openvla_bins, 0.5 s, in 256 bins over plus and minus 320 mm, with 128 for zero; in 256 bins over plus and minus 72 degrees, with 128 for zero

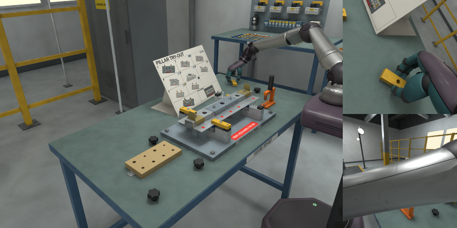R 395 -207 1694, 4 89 45, -100 5 0, 19, tips 15 30 124, 24 63 125, 6 63 126, -10 40 60, -21 39 54. Base. Camera 591, -4 -89 -45

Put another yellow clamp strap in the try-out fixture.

138 106 93 129 188 157 11 128 128 128 128 128 128 128 128 128 128 129 127 127 129 127 128 128 128
